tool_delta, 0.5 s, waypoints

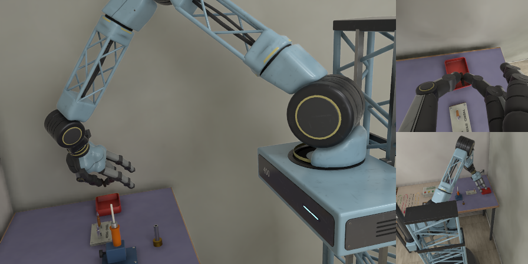R -346 478 1128, 11 81 57, 99 -11 -2, 4, tips 0 -14 175, 30 93 177, 0 13 178, -30 93 177. Camera 591, -2 29 96, 100 7 0

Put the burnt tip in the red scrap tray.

R498499523500499501496t500505498i500502500m500492497r500502500
